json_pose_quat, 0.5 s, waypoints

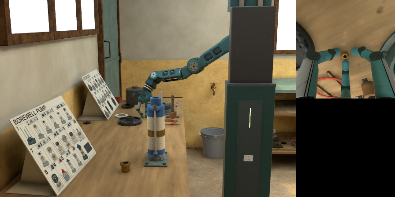R 186 564 16, 0 0 -100, 58 -82 0, 31, tips 0 -24 152, 21 12 153, -21 12 152. Base. Camera -1975 292 565, 97 12 -20, 12 -99 -2
{"arm": {"position": [0.186, 0.564, 0.016], "rotation": [0.000, -0.953, -0.302, 0.002], "gripper": 0.031, "thumb": [0.000, -0.024, 0.152], "index": [0.021, 0.012, 0.153], "middle": [-0.021, 0.012, 0.152]}, "base": [0.000, 0.000, 0.000]}

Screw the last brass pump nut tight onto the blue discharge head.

{"arm": {"position": [0.186, 0.565, 0.017], "gripper": 0.020, "thumb": [0.000, -0.018, 0.152], "index": [0.014, 0.008, 0.153], "middle": [-0.016, 0.008, 0.152]}}
